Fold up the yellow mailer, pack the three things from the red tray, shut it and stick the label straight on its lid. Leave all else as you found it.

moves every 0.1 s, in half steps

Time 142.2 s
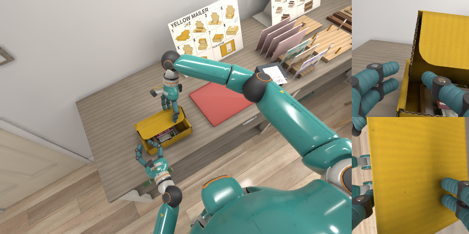C562 R477665343487593465458527587075t500454646i512545646m488547647e552617332 L450673308452510587587494549027t500523646i512478647m488478647e456687189

Rm500497500 L476482486480532508500e386454475
L462480492468548512500e332416479
L458482494466554516500e332392477
L460486494468556518500e356378477
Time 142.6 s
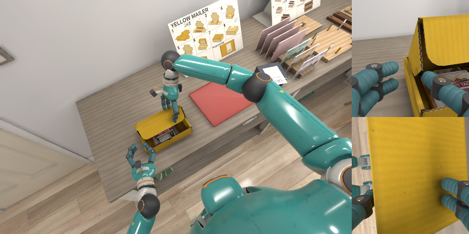C562 R477665343487593465458527587075t500454646i512545646m488546647e552617332 L444669306478525594598510520028t500523646i512478647m488478646e428672184

Rt500503500m500497500 L462490498468556520500e374366485
L462490500472556522500e388350497
L462488504474556522500t500498500i500502500m500501500e398322513
R504512494510500504500 L460468512468532514500t500496499i500503499m500502500e422334539
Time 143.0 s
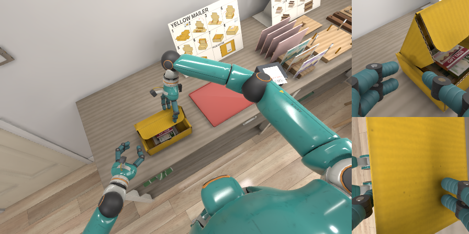C562 R477665343487593465458527587075t500453646i512545646m488546647e552617332 L437668305511544589593526475028t500523646i512478647m488478646e403640183

R510524484526500512500 L458436522462498506500t500498500i500501500m500501500e452376564
R516534476536502520500 L464426528454480502500t500497500i500503500m500504500e471418584
R518542474544502524500 L470436538444480500500t500497499m500502499e487456614
R516546474548502522500t500501500i500502500m500499500 L478448548436492498500t500492497i500506498m500506498e499470644
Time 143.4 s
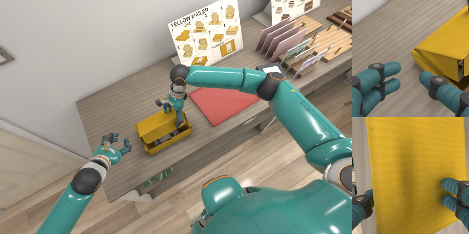C562 R479671340476596489457499590075t500453645i512545646m488546647e567622335 L428655311503571571594521475021t500519646i512481647m488481646e396621201

R510544474548502504500 L500472556434518497500t500498500i500501500m500501500e515472658
R506536478542504484500t500498500i500504500m500501500 L520492558436544502500t500494498i500504498m500504499
R502516484516506468500t500497500i500504500m500501500 L536498558446564508500t500501502i500501501m500500502
R502506486488506460500t500496500i500504500 L544508554456576514500t500498500i500502500m500501500
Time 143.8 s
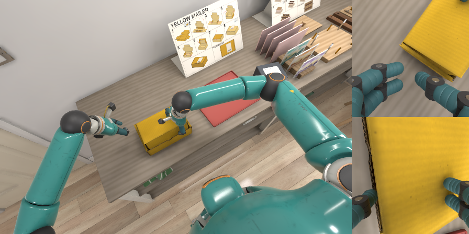C562 R480677336484597516457479588082t500451645i512549646m488552646e564622335 L431652322514594530582506443012t500514644i512484645m488484646e403615234

R506508486476504468500t500495500i500505500m500501500 L550512552466580520500t500492497i500507498m500506498
R508520486478502480500i500504501m500500501 L552512546474576522500t500499500i500501500m500501500
R508522490484502490500 L534508526486548514500t500494498i500504499m500505499
R504518494m500497501 L510502508496518506500t500505503i500498502m500499502
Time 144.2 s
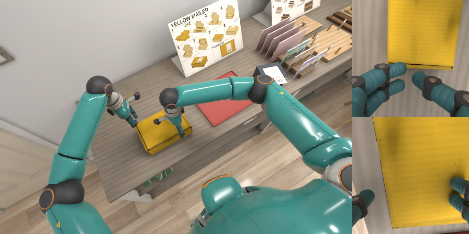C562 R482679333500600502457498590092t500447645i512556646m488556646e556621333 L441654330510599504544499410006t500511644i512487645m488486645e417611256

Ri500498501m500496501
Ri500497501m500495501 Lt500505502
hold
Ri500496500m500495501
R504504498t500503500i500496500m500494500
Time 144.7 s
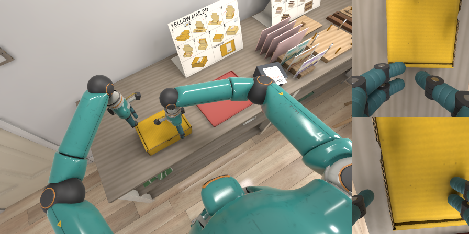C562 R482680333500600502457498590092t500446645i512556647m488554647e556622333 L440654330509600504543499410012t500515646i512486647m488486647e417610257

R512490504i500495500m500495500e510488506 L500500500
R522474512t500503500i500495500
R524460518t500502500i500495500m500495500
R524460516t500506500i500495500m500495500
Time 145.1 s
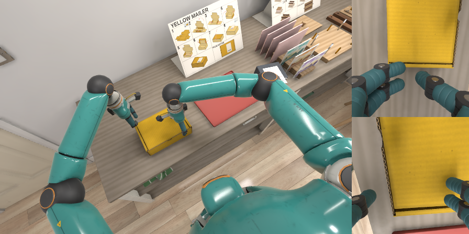C562 R486675335500600501457499590083t500449645i512550647m488549647e560619334 L440654330509599504543500410012t500515646i512486647m488486647e417610256

R524462516t500502500i500495500m500495500
R524462516t500505500i500495500m500495500
R524462516t500506500i500495500m500495500
R522464516t500502500i500495500m500495500
